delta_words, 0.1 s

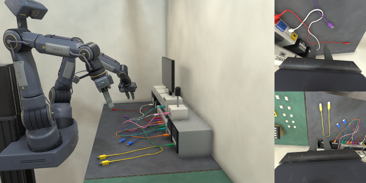R -120 247 899, 29 95 9, -28 0 96, 20. L -57 372 1504, 18 86 47, -94 1 35, 24. Base. Camera 521, -1 22 98, 100 4 0

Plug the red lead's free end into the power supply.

R right 0 tipaway 0 L left 21 up 4 away 29 ccw 15 B500500500
